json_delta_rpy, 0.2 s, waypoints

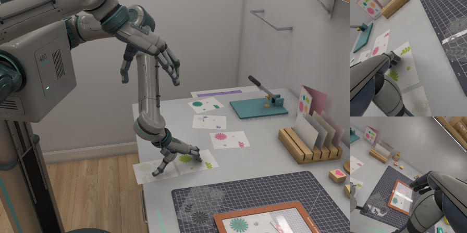R 493 -181 1192, 0 0 -100, 98 22 0, 93, tips 15 -10 122, 21 103 119, 4 105 123, -13 105 119, -28 101 98. L 513 -13 781, -9 -5 -99, -74 -67 10, 93, tips 15 37 105, 21 -131 99, 4 -132 103, -13 -132 99, -32 -124 76. Camera 700 -842 1508, -19 83 -52, 98 21 -2

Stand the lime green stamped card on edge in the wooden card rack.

{"right": {"position": {"x": 0.1, "y": 0.2, "z": 0.0}}, "left": {"position": {"x": -7.7, "y": 24.1, "z": 0.0}, "rotation": {"roll": -0.4, "pitch": 0.2, "yaw": 1.5}, "thumb": {"thumb_x": 0.3, "thumb_y": 0.3, "thumb_z": -0.5}, "index": {"index_x": 0.0, "index_y": -0.1, "index_z": -0.1}, "middle": {"middle_x": -0.7, "middle_y": 0.2, "middle_z": 0.2}, "ring": {"ring_x": 0.1, "ring_y": -0.2, "ring_z": -0.4}, "little": {"little_x": 0.2, "little_y": 0.2, "little_z": -0.3}}}
